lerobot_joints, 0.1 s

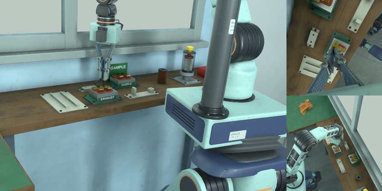R joints -15 29 22 109 -15 45 -97, 422 248 90, 1 -1 -100, -61 -79 0, 4. Torso joints 316. Camera -705 610 454, 85 -40 -35, -39 -92 8
{"j1.pos": -14.8, "j2.pos": 28.7, "j3.pos": 22.1, "j4.pos": 108.5, "j5.pos": -15.4, "j6.pos": 45.4, "j7.pos": -97.0, "grip.pos": 3, "t1.pos": 316.0}

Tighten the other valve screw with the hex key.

{"j1.pos": -21.5, "j2.pos": 27.9, "j3.pos": 13.9, "j4.pos": 108.4, "j5.pos": -10.2, "j6.pos": 44.4, "j7.pos": -71.5, "grip.pos": 0, "t1.pos": 316.1}
